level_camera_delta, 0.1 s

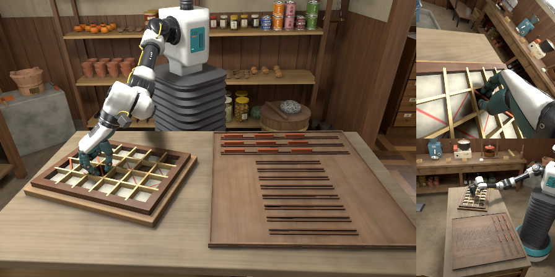R -325 486 682, 4 100 2, -89 4 -46, 14, tips 15 31 125, 22 60 125, 4 60 124, -9 38 59, -21 38 55. Base. Camera 531, -1 50 87, 100 3 0

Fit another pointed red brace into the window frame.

R500497500500500500498t500500500i499500500m501496500r500500500l501500500 B500500500
